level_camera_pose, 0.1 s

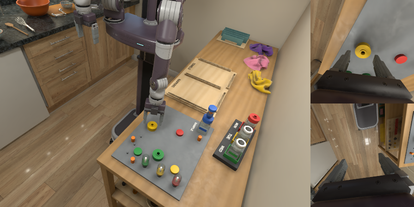R -293 445 898, 0 100 0, 85 0 -52, 94. L 61 718 610, -3 99 -15, 99 1 -11, 68. Base. Camera 1641, 7 69 72, 99 -10 0
R427611474500600500585500448094 L515680403497599485599501489068 B500500500

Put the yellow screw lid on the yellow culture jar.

hold
